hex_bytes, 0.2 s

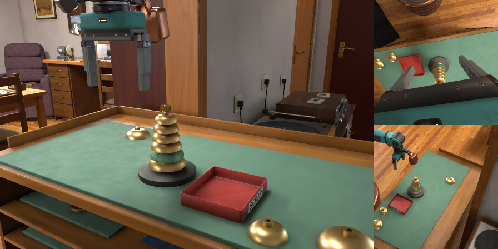R -130 87 582, 0 100 0, -88 0 47, 110. Camera 341, 0 28 96, 100 1 0

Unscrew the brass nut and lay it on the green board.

8027FB8028008008005D1
